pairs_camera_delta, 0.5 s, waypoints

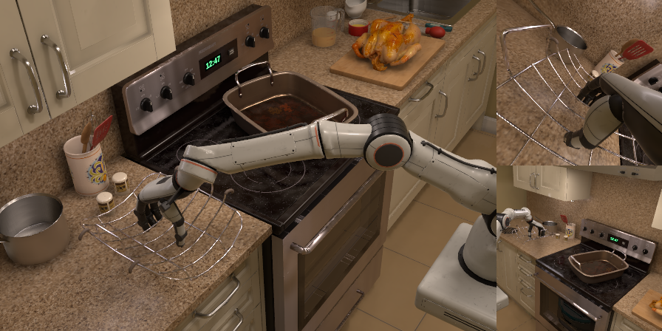R -221 172 1543, 3 81 59, -81 -32 49, 89, tips 22 9 176, 30 120 178, 5 119 178, -18 118 173, -39 117 155. Camera 1126, -5 -80 -59

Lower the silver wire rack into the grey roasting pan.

position x=+1 y=-4 z=-4 rotation rx=-0.1 ry=+0.1 rz=-0.2 grip=-15 thumb thumb_x=-1 thumb_y=+25 thumb_z=-1 index index_x=+0 index_y=-14 index_z=-1 middle middle_x=+0 middle_y=-7 middle_z=-1 ring ring_x=+0 ring_y=-4 ring_z=-1 little little_x=+0 little_y=+0 little_z=+0
